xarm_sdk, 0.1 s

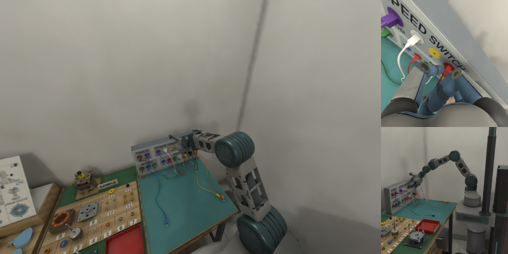R 692 -90 182, 70 2 -72, 3 -100 0, 8, tips 0 -14 157, -23 0 94, 0 13 156, 17 0 122. Base. Camera 19 126 764, 79 -35 -51, -41 -91 0
arm.set_servo_cartesian([691.8, -89.9, 182.4, 179.8, -44.3, 1.7])
arm.set_gripper_position(41)
arm.move_thumb(0.0, -14.1, 157.3)
arm.move_index(-22.8, 0.0, 93.8)
arm.move_middle(0.0, 12.7, 156.4)
arm.move_ring(17.2, 0.0, 122.1)
base.move(0.0, 0.0, 0.0)

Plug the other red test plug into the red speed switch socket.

arm.set_servo_cartesian([700.9, -88.7, 182.8, 179.9, -44.9, 1.6])
arm.set_gripper_position(122)
arm.move_thumb(0.0, -25.1, 155.6)
arm.move_index(-23.7, 0.0, 98.5)
arm.move_middle(0.0, 20.3, 156.3)
arm.move_ring(24.2, 0.0, 108.2)
base.move(0.7, 0.0, 0.1)
